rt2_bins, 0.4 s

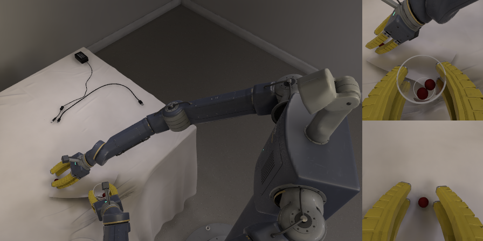R 868 23 33, 74 42 -53, 48 -87 -1, 41. L 651 59 92, 51 -65 -56, -79 -62 0, 46. Camera 349 589 1288, 4 -63 -77, -98 -19 10

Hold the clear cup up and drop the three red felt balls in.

0 134 129 123 130 125 127 162 128 128 128 128 128 128 155
